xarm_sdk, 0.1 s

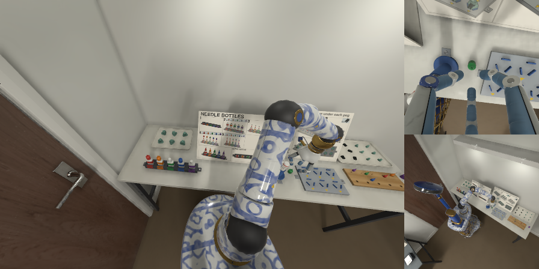R 283 -444 863, 0 2 -100, -64 -77 -2, 35, tips 0 -26 146, 22 12 146, -22 13 147. Base. Camera 18 134 1508, 67 -14 -73, -20 -98 0
arm.set_servo_cartesian([283.4, -443.7, 863.5, -179.0, 0.5, -39.7])
arm.set_gripper_position(210)
arm.move_thumb(0.0, -25.6, 146.4)
arm.move_index(22.3, 12.5, 146.5)
arm.move_middle(-22.3, 12.7, 146.9)
base.move(0.0, 0.0, 0.0)

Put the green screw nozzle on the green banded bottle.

arm.set_servo_cartesian([284.8, -442.1, 841.2, -179.4, 0.4, -39.1])
arm.set_gripper_position(209)
arm.move_index(22.2, 12.2, 146.4)
arm.move_middle(-22.4, 12.7, 146.9)
base.move(0.1, 0.1, 0.0)
